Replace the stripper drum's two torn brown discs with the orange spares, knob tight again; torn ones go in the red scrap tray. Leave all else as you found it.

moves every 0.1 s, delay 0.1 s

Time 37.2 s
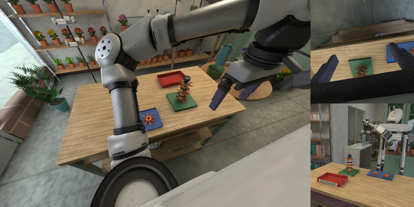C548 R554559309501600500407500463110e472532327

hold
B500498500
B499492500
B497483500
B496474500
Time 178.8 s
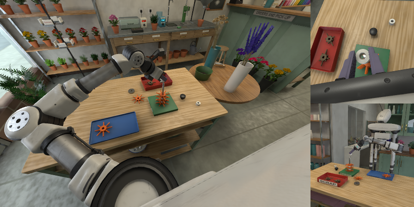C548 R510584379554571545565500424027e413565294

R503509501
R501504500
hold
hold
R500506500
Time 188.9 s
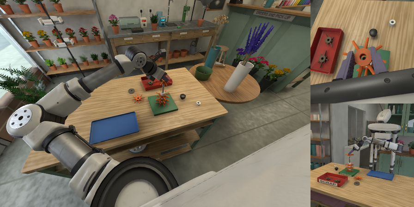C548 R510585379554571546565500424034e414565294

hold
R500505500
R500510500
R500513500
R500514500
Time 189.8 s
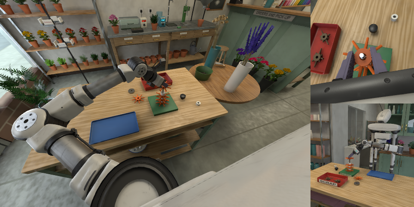C548 R511598379554571546565500424034e413571293

R500525499
R500517499
hold
R500502499
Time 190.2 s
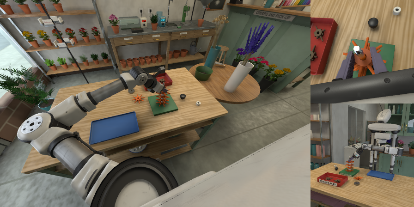C548 R511605379554571546565500424034e412575293

hold
hold
R500500500500500500521
hold
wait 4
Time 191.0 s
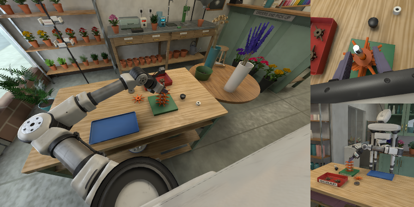C548 R511605379554571546565500424055e412575293

hold
hold
R500494500
R500482500
R500468500
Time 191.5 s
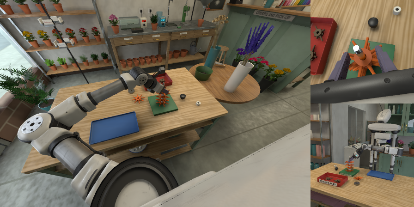C548 R511604379554571546565500424055e412573293

R500456500
R502457500500500500493
R506466500
R515483500
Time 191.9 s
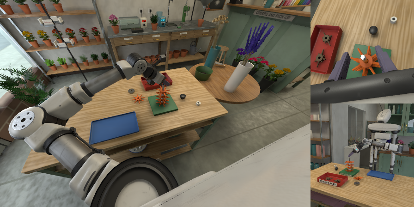C548 R511587379554571546565500424055e414565294

R527498500
R539510500
R547515500
R550517500
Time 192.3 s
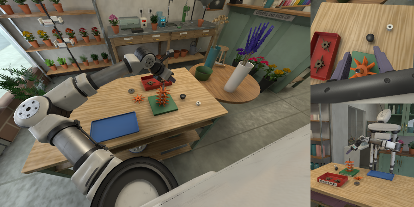C548 R524587379554571546565500424048e421560304

R551517500
R551517500
R551517500
R550518500
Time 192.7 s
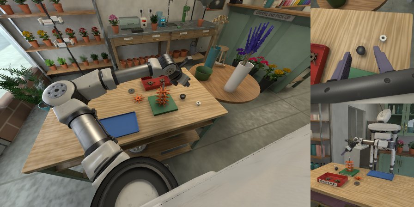C548 R545594379554571546565500424048e434558318

R550520500
R546524500
R540530500
R531536500
